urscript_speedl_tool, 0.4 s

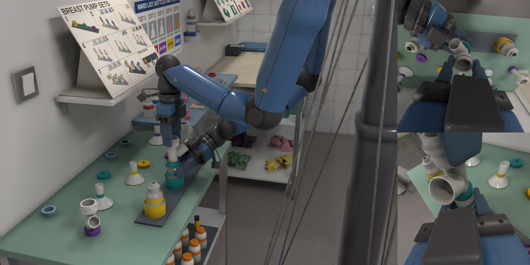R -92 598 1128, -75 38 -53, -58 0 82, 47. L -95 491 1126, 0 100 0, -41 0 -91, 46. Base. Camera 1485, -1 39 92, 100 2 0

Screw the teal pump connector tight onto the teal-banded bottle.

speedl(in_tool([0.000, 0.000, 0.000, 0.00, 0.00, 0.00]), a=5) # right
rq_move(155) # right
speedl(in_tool([0.000, 0.000, 0.000, 0.00, 0.00, 0.00]), a=5) # left
rq_move(100) # left
set_base([0.000, 0.000, 0.000])
